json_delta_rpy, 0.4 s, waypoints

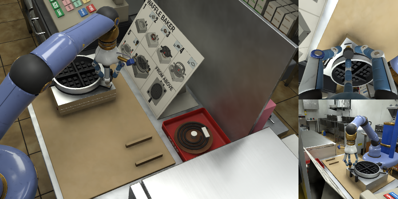R 565 190 126, 0 0 -100, -100 -9 0, 38, tips 0 -27 146, 23 14 147, -23 13 146. Base. Camera 256 -578 938, 37 56 -74, 88 -46 8

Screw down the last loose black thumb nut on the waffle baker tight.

{"arm": {"position": {"x": -0.5, "y": 0.1, "z": -0.5}, "rotation": {"roll": 0.0, "pitch": 0.0, "yaw": -0.2}, "grip": 0.19, "thumb": {"thumb_x": 0.0, "thumb_y": 7.4, "thumb_z": 0.0}, "index": {"index_x": -5.3, "index_y": -3.8, "index_z": 0.0}, "middle": {"middle_x": 3.0, "middle_y": -2.0, "middle_z": 0.0}}, "base": {"forward": 0.1, "left": -0.6, "turn_left": 0.0}}
